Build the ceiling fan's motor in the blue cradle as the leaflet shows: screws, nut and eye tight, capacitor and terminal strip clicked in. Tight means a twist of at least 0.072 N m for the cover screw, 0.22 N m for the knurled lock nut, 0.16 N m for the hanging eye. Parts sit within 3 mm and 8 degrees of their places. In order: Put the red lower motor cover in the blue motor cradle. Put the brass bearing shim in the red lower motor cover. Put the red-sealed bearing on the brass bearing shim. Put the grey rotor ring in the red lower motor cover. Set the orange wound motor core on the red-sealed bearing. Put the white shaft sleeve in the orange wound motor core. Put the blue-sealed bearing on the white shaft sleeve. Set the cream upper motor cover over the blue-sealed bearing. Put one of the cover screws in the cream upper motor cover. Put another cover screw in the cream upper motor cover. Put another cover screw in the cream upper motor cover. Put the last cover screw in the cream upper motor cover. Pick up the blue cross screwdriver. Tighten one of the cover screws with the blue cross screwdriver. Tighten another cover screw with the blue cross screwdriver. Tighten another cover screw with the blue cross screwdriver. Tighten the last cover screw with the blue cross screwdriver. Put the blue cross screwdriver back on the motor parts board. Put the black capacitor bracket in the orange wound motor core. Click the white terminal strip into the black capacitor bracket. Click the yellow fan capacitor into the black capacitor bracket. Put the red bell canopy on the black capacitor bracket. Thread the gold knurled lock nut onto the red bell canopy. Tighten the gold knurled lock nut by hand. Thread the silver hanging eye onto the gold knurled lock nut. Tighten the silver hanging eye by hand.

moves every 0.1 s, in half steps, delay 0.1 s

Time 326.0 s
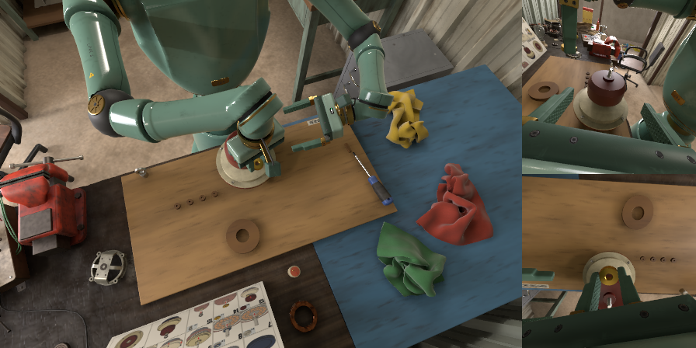C568 R498642318500600499422500437028e430606330 L519647346406531487486499599108e581642425

R476514567500404500500e476520497
R474518569500404502500e478516497 L488502500
R474518569502406502500e482520499 L470508497
R478522559502420502500e486518498 L452514492
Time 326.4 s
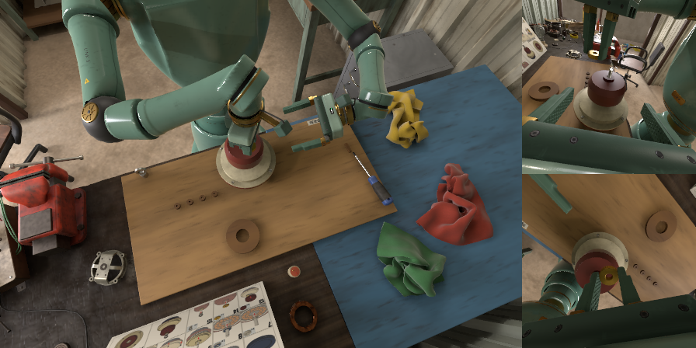C568 R494644332501600499479499402028e425610329 L518647346406531487486499599108e581642424

R485526541502444502500e490518502 L442516490
R493522522502470500500 L440518490
R496510510500488500500 L440520492
L440520492
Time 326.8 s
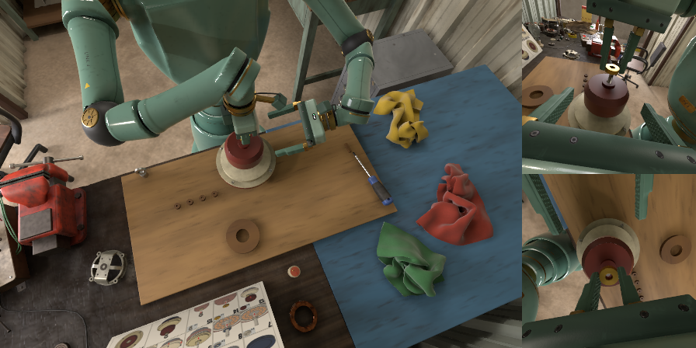C568 R490648340501600500522500402028e422614329 L507651344406531487486499599108e576646421

R500500502500500500500 L440518492
L448516492
L458514493
L466510495
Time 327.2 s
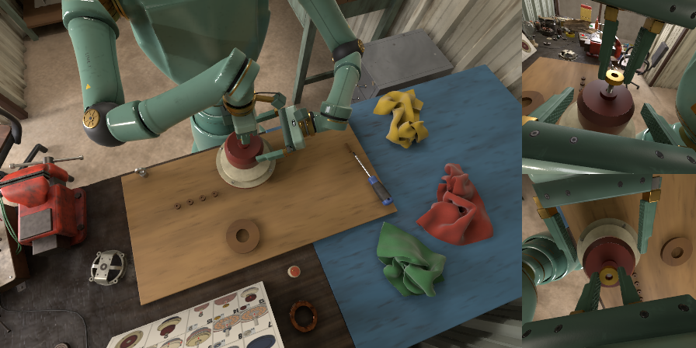C568 R490649341501600500523500403028e422614330 L495655343406531487486499599108e570651417

L470508497
L478506499
hold
L498500500
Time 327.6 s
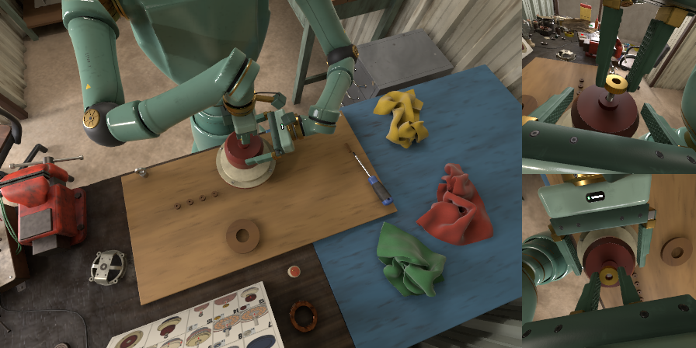C568 R490649341501600500523500403028e422614330 L488657342406531487486499599108e566653415

hold
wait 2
R498498500
R494498498
R492502498
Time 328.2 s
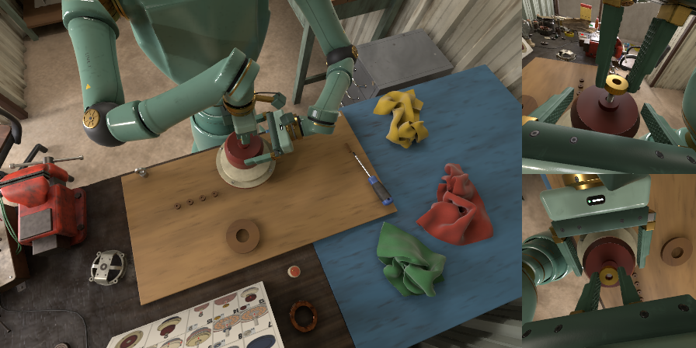C568 R490649341501600500523500403028e422614329 L488657342406531487486499599108e566653415

R494506500
R498510500
R500510500
R500510502
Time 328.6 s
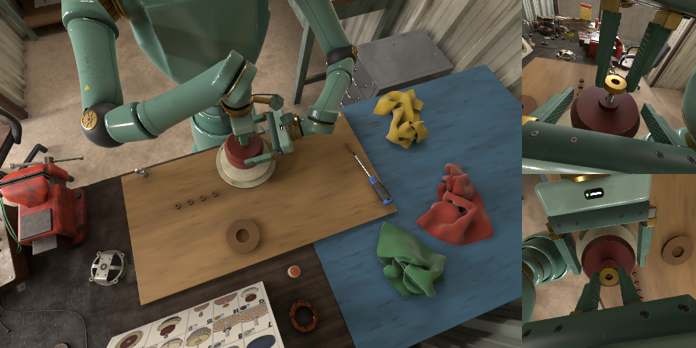C568 R489650340501600500523500403028e421616330 L488657342406531487486499599108e566653415

R500510502
R500510502
R500508500
R500508500
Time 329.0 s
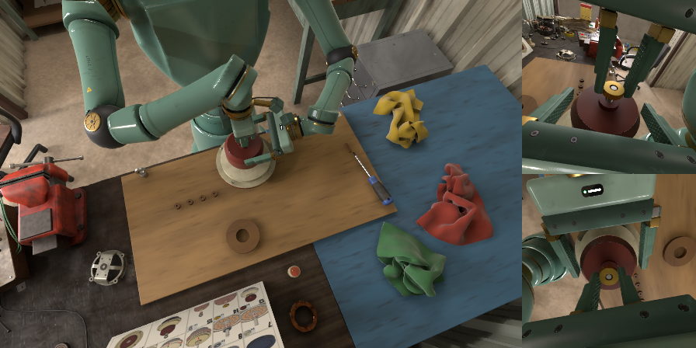C568 R489652341501600500523500403028e421617330 L488657342406531487486499599108e566653415

R500508500
R498508502
hold
hold
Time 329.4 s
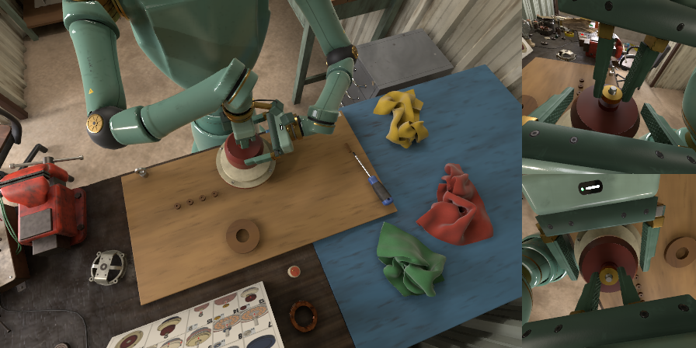C568 R489654341501600501523500403028e421619330 L488657342406531487486499599108e566653415

hold
R500502500500550500506 L498498500500500500488
R500502500500600500500
R498502500502620500500e492464488
